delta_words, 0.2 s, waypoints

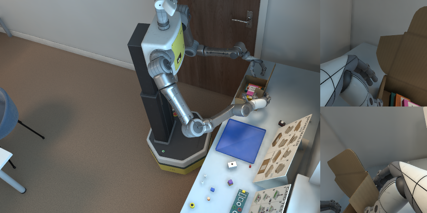R 396 1647 1270, 20 42 88, 98 0 -22, 40, tips 14 20 134, 25 77 135, 7 77 135, -11 77 131. L 431 1720 1502, 6 70 -71, -99 -4 -12, 39, tips 14 -23 134, 25 -79 135, 7 -78 135, -11 -79 131. Base. Camera 2587, -12 79 60, 99 15 0

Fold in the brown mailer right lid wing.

R right 6 down 2 away 7 cw 4 close 1t500497500i500495500m500496500r500496500 L left 1 down 13 tipaway 1 tipright 1 open 4t499504501i500500500m500500501r500500500 B500500500
